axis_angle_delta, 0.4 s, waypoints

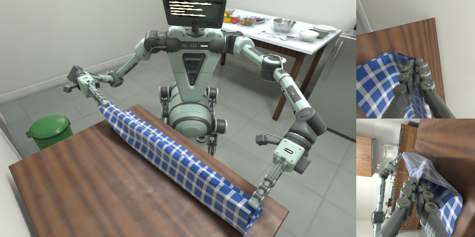R 495 -374 861, 70 70 -16, -13 -9 -99, 2. L 904 109 873, 59 -61 -54, 37 -39 84, 2. Camera 1164 -86 1339, -77 1 -63, -1 100 2

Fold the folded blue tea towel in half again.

right position: 1.5 -1.2 -3.8; rotation: -0.77 -0.62 0.14 5.5; gripper: 0.5
left position: -0.8 0.5 -3.6; rotation: 0.79 0.61 -0.02 2.1; gripper: 0.0
